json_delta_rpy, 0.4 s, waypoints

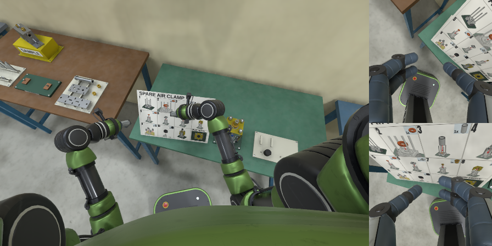R 492 -72 279, 40 13 -91, -13 -97 -20, 25, tips 0 -22 145, 12 21 147, -12 20 147. L 442 203 341, 40 -2 -92, 29 -95 14, 39, tips 0 29 146, 12 -27 146, -12 -28 146. Base. Camera 95 -11 1001, 44 -8 -89, -19 -98 0

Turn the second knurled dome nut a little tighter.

{"right": {"position": {"x": -38.8, "y": -149.2, "z": -13.0}, "rotation": {"roll": -2.5, "pitch": 11.5, "yaw": -24.9}, "thumb": {"thumb_x": 0.0, "thumb_y": 0.5, "thumb_z": -0.1}, "index": {"index_x": 0.0, "index_y": -0.1, "index_z": 0.0}, "middle": {"middle_x": 0.0, "middle_y": -0.2, "middle_z": -0.1}}, "left": {"position": {"x": -0.6, "y": -0.4, "z": 0.2}, "grip": 0.32, "thumb": {"thumb_x": 0.0, "thumb_y": 0.1, "thumb_z": 0.0}, "index": {"index_x": 0.0, "index_y": 0.1, "index_z": -0.1}, "middle": {"middle_x": 0.0, "middle_y": -0.7, "middle_z": 0.3}}}
